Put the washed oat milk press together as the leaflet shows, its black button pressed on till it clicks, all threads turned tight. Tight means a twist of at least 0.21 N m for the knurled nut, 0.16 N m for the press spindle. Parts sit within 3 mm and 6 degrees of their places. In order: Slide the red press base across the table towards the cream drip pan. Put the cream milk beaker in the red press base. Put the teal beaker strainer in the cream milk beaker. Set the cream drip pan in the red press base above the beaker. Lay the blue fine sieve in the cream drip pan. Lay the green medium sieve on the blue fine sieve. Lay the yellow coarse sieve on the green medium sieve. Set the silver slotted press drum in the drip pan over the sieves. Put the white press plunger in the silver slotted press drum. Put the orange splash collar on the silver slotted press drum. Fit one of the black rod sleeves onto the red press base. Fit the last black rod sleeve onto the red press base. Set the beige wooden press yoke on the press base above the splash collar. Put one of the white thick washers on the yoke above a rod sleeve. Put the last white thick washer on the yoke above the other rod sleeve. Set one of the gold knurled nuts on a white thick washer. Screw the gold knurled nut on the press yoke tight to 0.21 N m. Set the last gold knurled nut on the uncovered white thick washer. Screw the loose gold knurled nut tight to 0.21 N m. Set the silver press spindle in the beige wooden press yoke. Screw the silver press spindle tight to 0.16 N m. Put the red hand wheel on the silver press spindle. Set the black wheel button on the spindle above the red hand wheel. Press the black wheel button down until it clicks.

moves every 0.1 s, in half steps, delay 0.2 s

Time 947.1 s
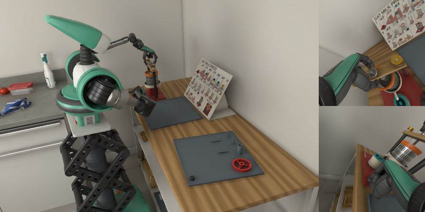C526 R449697677493593535508465593000t521543581i518543623m506544574r490540566l477539560e473649557 L477639709500600500406500466044t515482624i523424625m507424625r490460566l478461560e372608687

Ri493511503
L503506507
Ri493511503
L503506507
Ri493512503
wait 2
Ri492513503 Lt500495500i500505500m500505500
L503506507497502499500t500489500i500511500m500511500
Ri492514503 Lt500488500i500512500m500511500
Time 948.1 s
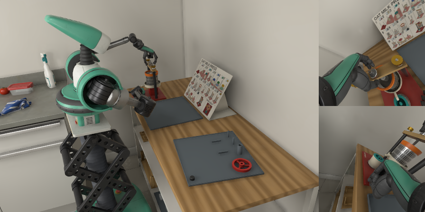C526 R449696677493593535508465593000t521544580i518544623m506544574r490540566l477539560e473649557 L477639709500600500406500466044t515482624i523424625m507424625r490460566l478461560e373609687

Ri492513503 Lt500490500i500508500m500510500
Ri492513503 Lt500496499i500501499m500500499r500500499l501500499
Ri492514503 Lt501485495i499505497m499504497r500500497l501500497
Lt503474490i498511496m499509495
Ri492515503 Lt503473490i498512496m499511495r500500497
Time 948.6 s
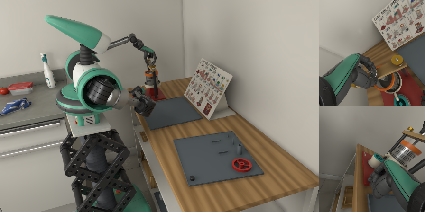C526 R449696677493593535508465593000t521544580i518545623m506544574r490540566l477539560e473649557 L477639709500600499406500467025t515474624i524434625m507434625r490460566l479461560e373609687

Lt503472490i498514496m500512496r500500497l500500497
Ri491515504
Ri492512504 Lr500500497
Ri493512503 Lr500500497l501499498
Ri493512503 Ll501499498
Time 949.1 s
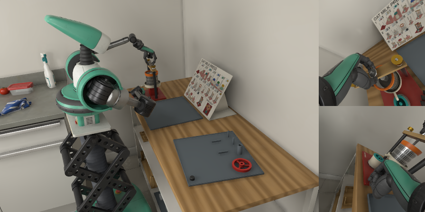C526 R449697677493593535508465593000t521544580i518546623m506544574r490540566l477539560e473649557 L477640709500600499406500467022t515472624i523435625m506435624r491460561l479461555e373609687

Ri493511502 L503504505500510500500r500499497l500499498
Ri494509503 L503502505500522500500
Ri493512503 L503502507500530500500
Ri495508503 L503504505500530500500r499499499l500499498
Ri494509503 L503504505500530500500
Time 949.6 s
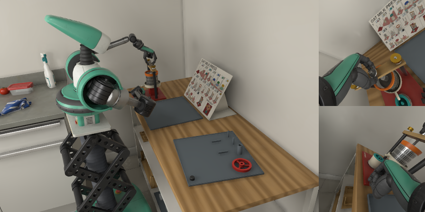C526 R449697678493593535508465593000t521544580i518545623m506544574r490540566l477539560e473649557 L477640709500600500403500476022t516472624i523435625m506436624r491459557l479459552e373609687

L503502505500530500500
Ri495507502 L503502505500530500500r500499499e510494502
Ri496505501 L503502505499530498500
L503502505497528499500
L503504505498528501500
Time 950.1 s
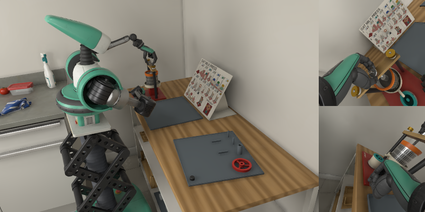C526 R449696678493593535508465593000t521544580i518544623m506544574r490540566l477539560e473649557 L477640710500600500400500503022t516472624i523435625m506436624r490458556l478458551e375609687

R506530499i496506502 L503502505500530500500
Ri496506502 L503502505500530500500
Ri496505502 L503502505500530500500t501472489r500499500
Ri497504502 L503502505500528500500
Ri497503501 L503502505500528500500
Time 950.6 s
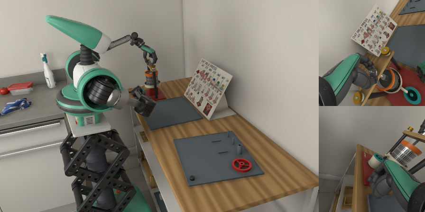C526 R449697678493593535508465593000t521544580i518544622m506544574r490540566l477539560e473649557 L477640710500600500404500528022t516472624i523435625m506436624r490458556l478458551e379609688

Ri498501500 L503502505500528500500
Ri498499500 L503502505500530500500
Ri498501500 L503504505500530500500
Ri498500500 L503504505498530501500t500473489
Ri499499499 L503504505498528501500
